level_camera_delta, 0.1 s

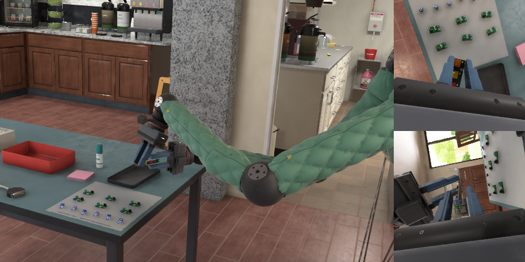R -121 546 1445, -80 -1 -60, -3 100 3, 28. L -164 535 1412, -40 88 -26, -61 -4 79, 21. Camera 667, 2 28 96, 100 -6 0

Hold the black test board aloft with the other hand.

R500500500 L500500500500500500479
